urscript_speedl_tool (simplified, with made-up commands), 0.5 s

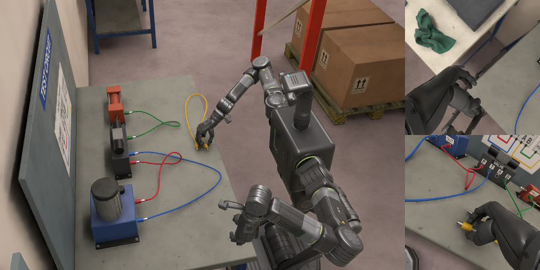R 28 1398 1470, 0 98 -22, -96 -6 -26, 15, tips 15 29 125, 24 61 125, 6 57 125, -10 40 66, -21 39 59. L 123 1151 805, -18 73 66, 3 -67 74, 32, tips 15 -23 124, 24 -70 126, 6 -70 125, -10 -41 66, -21 -39 59. Base. Camera 2264, 1 67 74, 100 -1 0

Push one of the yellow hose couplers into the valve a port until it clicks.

right: speedl(in_tool([0.005, 0.003, -0.031, -0.01, 0.00, 0.01]), a=5)
right: rq_move(255)
right: set_thumb([0.003, 0.035, -0.013])
right: set_index([-0.003, -0.021, -0.007])
right: set_middle([-0.001, -0.019, -0.008])
right: set_ring([0.000, 0.000, -0.009])
right: set_little([0.002, 0.000, -0.010])
left: speedl(in_tool([0.001, 0.000, 0.001, 0.00, 0.00, 0.00]), a=5)
left: rq_move(170)
left: set_thumb([0.000, 0.000, 0.000])
left: set_index([0.000, 0.000, 0.000])
left: set_middle([0.000, 0.000, 0.000])
left: set_ring([0.000, 0.000, 0.000])
left: set_little([0.000, 0.000, 0.000])
set_base([0.000, 0.000, 0.000])
